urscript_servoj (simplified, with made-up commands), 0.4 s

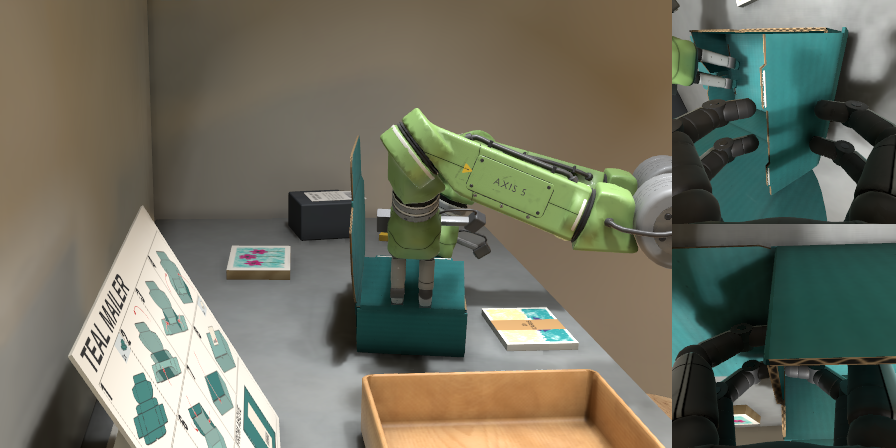R joints -7 -22 64 63 32 -101 -60, 542 -139 4, 34 5 -94, -14 99 0, 0, tips 19 -9 127, 18 6 127, -18 6 130, -18 -8 132. L joints 1 -18 79 49 80 -128 -28, 511 67 107, 8 -55 -83, -11 83 -55, 47, tips 19 32 130, 18 -31 131, -18 -31 131, -18 32 130. Torso joints 672. Base. Camera 353 1311 517, 20 -94 -26, -98 -21 2
right: servoj([-0.1215, -0.3892, 1.1131, 1.0916, 0.5505, -1.7593, -1.0450])
right: rq_move(255)
right: set_thumb([0.019, -0.009, 0.127])
right: set_index([0.018, 0.006, 0.127])
right: set_middle([-0.018, 0.006, 0.130])
right: set_ring([-0.018, -0.008, 0.132])
left: servoj([0.0162, -0.3130, 1.3763, 0.8473, 1.3972, -2.2381, -0.4839])
left: rq_move(160)
left: set_thumb([0.019, 0.032, 0.130])
left: set_index([0.018, -0.031, 0.131])
left: set_middle([-0.018, -0.031, 0.131])
left: set_ring([-0.018, 0.032, 0.130])
set_torso([0.672])
set_base([0.000, 0.000, 0.0000])

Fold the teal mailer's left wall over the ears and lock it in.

right: servoj([-0.1221, -0.4026, 1.0795, 1.1052, 0.5247, -1.6967, -1.0709])
right: set_thumb([0.019, 0.005, 0.120])
right: set_index([0.018, -0.015, 0.114])
right: set_middle([-0.018, -0.015, 0.113])
right: set_ring([-0.018, 0.015, 0.113])
left: servoj([-0.1458, -0.2271, 1.3661, 0.7943, 1.2155, -2.2542, -0.3612])
left: rq_move(163)
left: set_thumb([0.019, 0.031, 0.130])
left: set_index([0.018, -0.030, 0.131])
left: set_ring([-0.018, 0.031, 0.131])
set_torso([0.671])
set_base([0.000, 0.000, 0.0002])
